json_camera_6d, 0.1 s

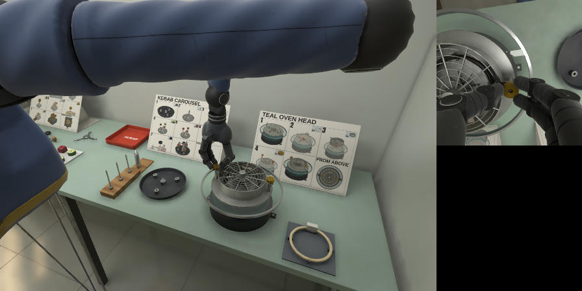R -6 68 914, -1 85 52, -84 -29 45, 14, tips 0 -20 176, 15 16 178, -15 17 178. Base. Camera 725, 0 -85 -53
{"arm": {"position": [-0.006, 0.068, 0.914], "rotation": [-0.535, 0.434, -0.725, -0.845, -0.286, 0.452], "gripper": 0.014, "thumb": [0.000, -0.020, 0.176], "index": [0.015, 0.016, 0.178], "middle": [-0.015, 0.017, 0.178]}, "base": [0.000, 0.000, 0.000]}

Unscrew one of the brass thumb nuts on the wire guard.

{"arm": {"position": [-0.005, 0.067, 0.915], "rotation": [-0.144, 0.511, -0.847, -0.989, -0.083, 0.118], "gripper": 0.000, "thumb": [0.000, -0.008, 0.172], "index": [0.015, 0.009, 0.175], "middle": [-0.015, 0.010, 0.176]}, "base": [0.000, 0.000, 0.000]}
